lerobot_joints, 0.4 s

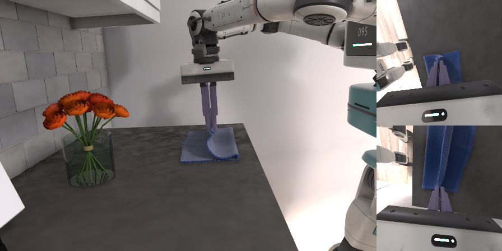R joints 111 30 -116 75 -67 83 -51, 544 -205 90, -3 0 -100, 100 1 -3, 5. L joints 104 13 -103 67 107 -88 -38, 541 68 91, -3 0 -100, 100 1 -3, 5. Torso joints 379. Camera 530 831 276, 9 -97 -23, -100 -8 -6
{"right_j1.pos": 111.3, "right_j2.pos": 29.9, "right_j3.pos": -115.6, "right_j4.pos": 75.5, "right_j5.pos": -67.3, "right_j6.pos": 82.7, "right_j7.pos": -51.3, "right_grip.pos": 4, "left_j1.pos": 103.5, "left_j2.pos": 13.1, "left_j3.pos": -102.6, "left_j4.pos": 66.7, "left_j5.pos": 107.4, "left_j6.pos": -87.8, "left_j7.pos": -37.6, "left_grip.pos": 4, "t1.pos": 379.2}

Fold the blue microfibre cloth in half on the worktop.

{"right_j1.pos": 102.8, "right_j2.pos": 23.5, "right_j3.pos": -116.0, "right_j4.pos": 61.4, "right_j5.pos": -67.9, "right_j6.pos": 80.4, "right_j7.pos": -58.1, "right_grip.pos": 0, "left_j1.pos": 96.8, "left_j2.pos": 6.7, "left_j3.pos": -105.0, "left_j4.pos": 51.1, "left_j5.pos": 106.2, "left_j6.pos": -85.4, "left_j7.pos": -46.7, "left_grip.pos": 0, "t1.pos": 379.4}
